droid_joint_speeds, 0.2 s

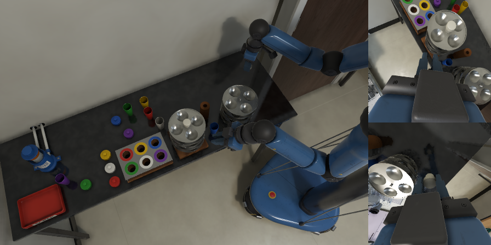R joints -26 35 77 0 -112 5, 573 23 214, 0 0 -100, 35 -94 0, 32. L joints 29 -11 136 0 -85 3, 425 404 245, 57 31 -76, 51 -86 4, 14. Torso joints 823. Base. Camera 212 750 1234, 32 -28 -90, -70 -71 -3

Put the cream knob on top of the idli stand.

[-0.38, -0.01, 0.04, -0.01, -0.03, -0.22, 1.00, -0.02, 0.00, 0.00, -0.02, 0.00, 0.01, 0.85, 0.000, 0.000, 0.000, 0.00]
